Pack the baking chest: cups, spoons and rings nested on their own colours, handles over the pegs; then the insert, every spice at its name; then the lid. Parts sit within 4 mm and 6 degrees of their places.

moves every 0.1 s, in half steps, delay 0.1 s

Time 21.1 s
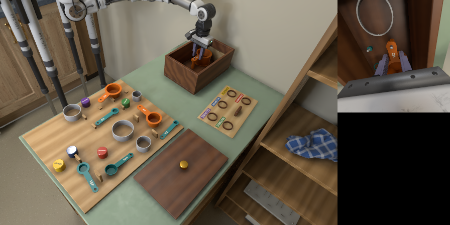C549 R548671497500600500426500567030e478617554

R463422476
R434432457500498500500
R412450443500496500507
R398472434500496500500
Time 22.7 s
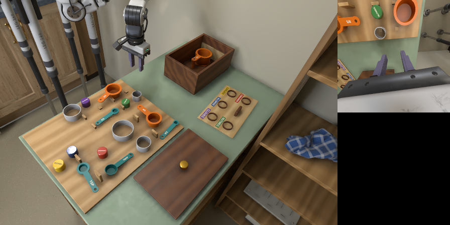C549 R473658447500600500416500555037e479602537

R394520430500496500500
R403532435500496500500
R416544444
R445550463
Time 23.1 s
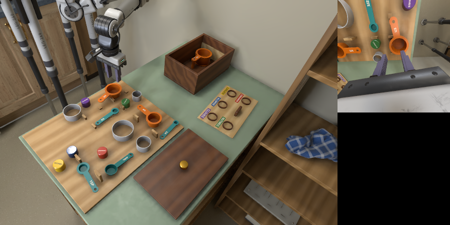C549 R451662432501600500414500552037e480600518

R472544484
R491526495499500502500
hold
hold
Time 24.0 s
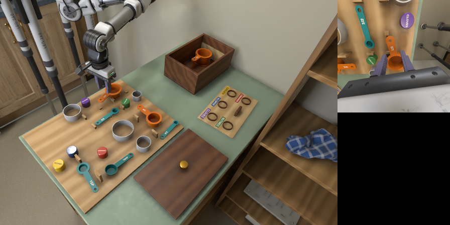C549 R443672427500600500414500551037e480604509

R501532498500498500500
R500522500
R500514500
hold
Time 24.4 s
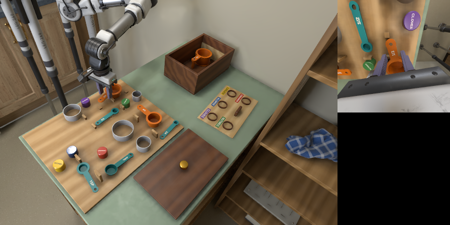C549 R444680426500600500413500550037e481607507

R500502500
R500500500500500500482
hold
hold
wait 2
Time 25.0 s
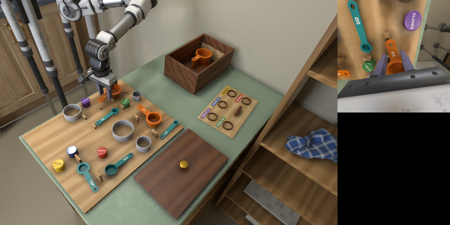C549 R444681426500600500413500550037e481607507

hold
hold
hold
R500476500
R502448501
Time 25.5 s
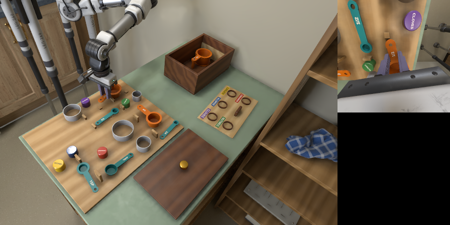C549 R444681426500600500413500550023e481607507

R513420509
R531406519e500484540
R558410537e508504562
R581424553500502500500e506506579
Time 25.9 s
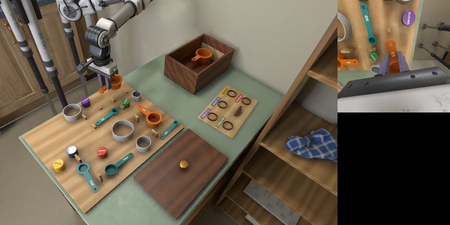C549 R446665428500600500413500550022e480602512

R597442565500506500500
R605458571501508498500
R609472575501508498500
R611480574501508498500e485496582
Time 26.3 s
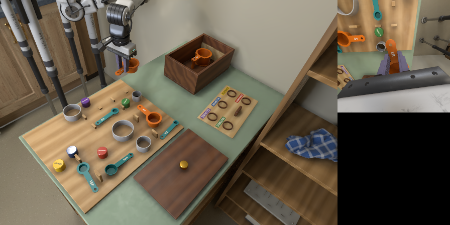C549 R465652441500600499415500553022e481603530

R611484574500508500500e483496572
R611486574501508498500
R612486575501508498500
R612486575501508498500
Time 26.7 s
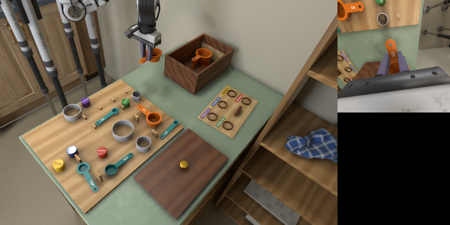C549 R489648457500600499418500558022e478604546

R611486574500508500500
R611488574501508498500
R612490575501508498500
R612492575501508498500
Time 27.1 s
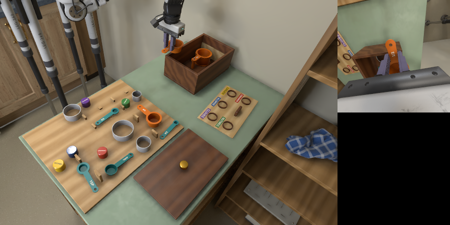C549 R512645473499600499422500563022e476607554

R611502574501508498500
R610514571501506498500
R602536566501504498500
R587556556
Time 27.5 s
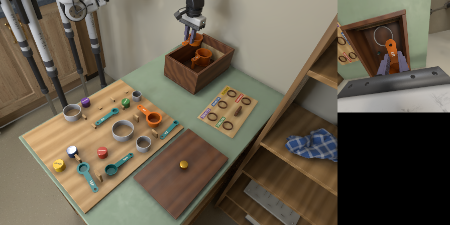C549 R536646489499600500425500567022e476609554

R558574537
R530582518
R512570505
R503548500
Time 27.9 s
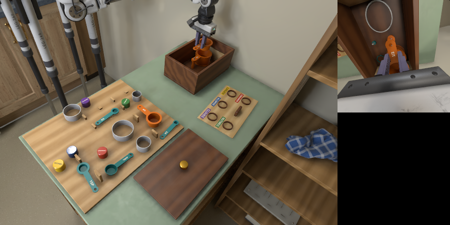C549 R548658498499600500426500567022e478616553

R500524497
hold
hold
hold
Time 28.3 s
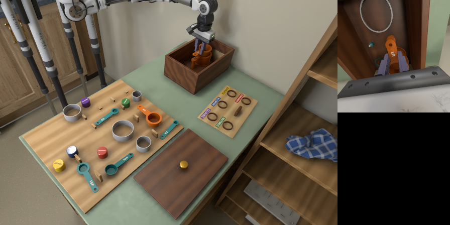C549 R549666498500600500426500567022e479619554

R498502499
R498506499
R500510500
R500510500
R500510500
